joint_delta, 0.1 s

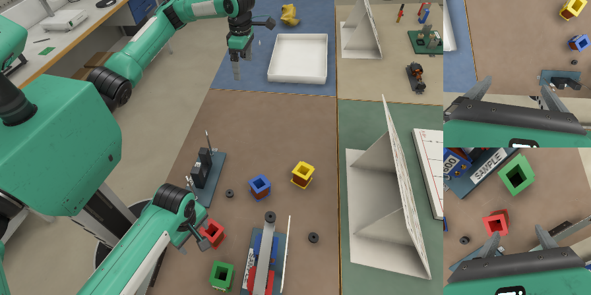R joints 97 25 -101 114 -88 80 -75, 477 -39 905, 0 0 -100, -31 -95 0, 78. L joints 154 80 -133 108 106 -106 27, 449 500 1105, 0 0 -100, 0 -100 0, 110. Torso joints 578. Base. Camera 730 -217 1590, -34 56 -76, 92 38 -13

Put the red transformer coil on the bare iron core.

R492443507434507503487500 L499501499502499502501500 T502 B500500500
